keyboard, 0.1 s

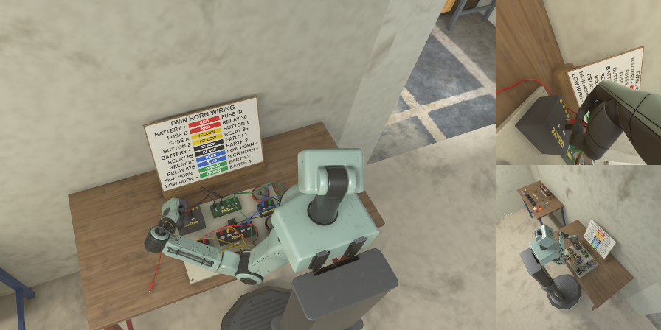R -203 1456 739, 56 76 33, -35 -14 92, 0, tips 23 42 129, 25 65 132, 8 54 76, -14 52 68. Base. Camera 1574, 2 83 56, 100 -3 0

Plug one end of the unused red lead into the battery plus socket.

-
